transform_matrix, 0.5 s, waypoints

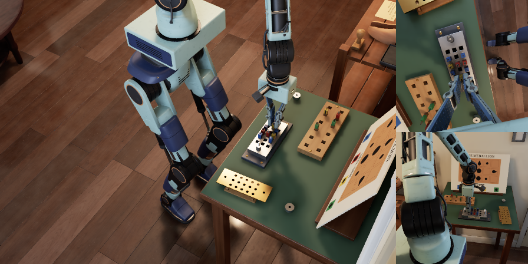R 435 -32 52, 1 0 -100, -99 -11 -1, 9. Base. Camera 919 -888 1163, -45 47 -76, 77 63 -6
matrix: 0.108 -0.994 0.009 0.435 -0.994 -0.108 0.005 -0.032 -0.004 -0.010 -1.000 0.052; gripper: 0.009
base: 0.000 0.000 0.000

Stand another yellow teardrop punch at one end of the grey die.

matrix: 0.108 -0.994 0.010 0.435 -0.994 -0.108 0.004 -0.032 -0.003 -0.011 -1.000 0.050; gripper: 0.000
